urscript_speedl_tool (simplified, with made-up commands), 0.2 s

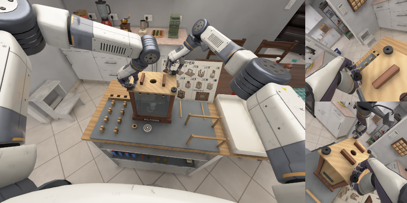R 119 377 540, 0 100 1, -99 0 -10, 20, tips 15 29 124, 24 65 126, 6 64 125, -10 43 56, -22 42 51. L -111 377 425, 0 100 0, 97 0 -25, 19, tips 15 -30 124, 24 -64 125, 6 -64 125, -10 -43 56, -22 -41 51. Base. Head 6 50. Camera 691, 0 76 65, 100 0 0

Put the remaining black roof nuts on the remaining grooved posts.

right: speedl(in_tool([0.000, 0.000, 0.000, 0.00, 0.00, 0.00]), a=5)
right: rq_move(242)
right: set_thumb([0.000, 0.000, 0.000])
right: set_index([0.000, 0.000, 0.000])
right: set_middle([0.000, 0.000, 0.000])
right: set_ring([0.000, 0.000, 0.000])
right: set_little([0.000, 0.000, 0.000])
left: speedl(in_tool([0.000, 0.000, 0.000, 0.00, 0.00, 0.00]), a=5)
left: rq_move(245)
left: set_thumb([0.002, -0.005, 0.000])
left: set_index([0.000, 0.000, 0.000])
left: set_middle([0.001, 0.006, -0.002])
left: set_ring([0.000, 0.000, 0.000])
left: set_little([0.000, 0.000, 0.000])
set_base([0.000, 0.000, 0.00])
set_head([0.00, 0.00])
